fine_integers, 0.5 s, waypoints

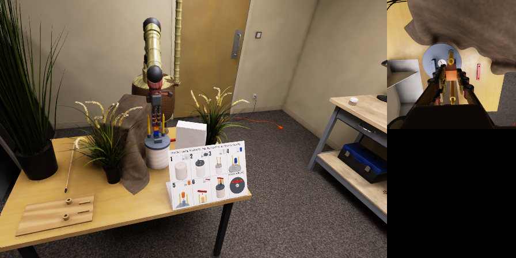R 706 240 282, 0 0 -100, -89 -45 0, 25. Base. Camera 1749 576 943, -84 -9 -54, -16 98 7
70593,23980,28205,26754,-16466,8,2519,0,0,0

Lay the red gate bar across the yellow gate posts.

70584,23965,28143,26725,-16460,20,4435,0,5,0
